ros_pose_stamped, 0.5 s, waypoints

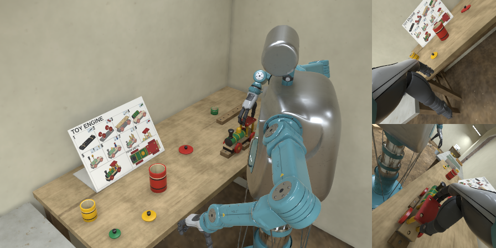R 184 -411 133, 1 0 -100, 47 88 1, 75, tips 15 4 124, 21 93 125, 4 94 125. L 285 376 108, 1 0 -100, -89 45 -1, 96, tips 15 12 123, 21 -106 124, 4 -106 125. Base. Camera 119 1194 1092, 20 -82 -53, -97 -23 -1
right_pose: {position: {x: 0.1844, y: -0.4111, z: 0.1335}, orientation: {x: 0.244, y: 0.970, z: 0.004, w: 0.005}}
right_gripper: {position: 0.0750}
right_thumb: {thumb_x: 0.0149, thumb_y: 0.0036, thumb_z: 0.1243}
right_index: {index_x: 0.0209, index_y: 0.0934, index_z: 0.1255}
right_middle: {middle_x: 0.0036, middle_y: 0.0937, middle_z: 0.1251}
left_pose: {position: {x: 0.2853, y: 0.3756, z: 0.1076}, orientation: {x: -0.523, y: 0.852, z: -0.002, w: 0.002}}
left_gripper: {position: 0.0960}
left_thumb: {thumb_x: 0.0152, thumb_y: 0.0120, thumb_z: 0.1231}
left_index: {index_x: 0.0212, index_y: -0.1057, index_z: 0.1242}
left_middle: {middle_x: 0.0041, middle_y: -0.1062, middle_z: 0.1253}
base: {forward: 0.0000, left: 0.0000, turn_left: 0.000}

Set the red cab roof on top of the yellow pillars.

right_pose: {position: {x: 0.1843, y: -0.4112, z: 0.1329}, orientation: {x: 0.244, y: 0.970, z: 0.004, w: 0.005}}
right_gripper: {position: 0.0831}
right_thumb: {thumb_x: 0.0147, thumb_y: -0.0008, thumb_z: 0.1242}
right_index: {index_x: 0.0210, index_y: 0.0980, index_z: 0.1254}
right_middle: {middle_x: 0.0036, middle_y: 0.0981, middle_z: 0.1251}
left_pose: {position: {x: 0.2854, y: 0.3755, z: 0.1077}, orientation: {x: -0.523, y: 0.852, z: -0.002, w: 0.002}}
base: {forward: -0.0001, left: 0.0000, turn_left: 0.000}
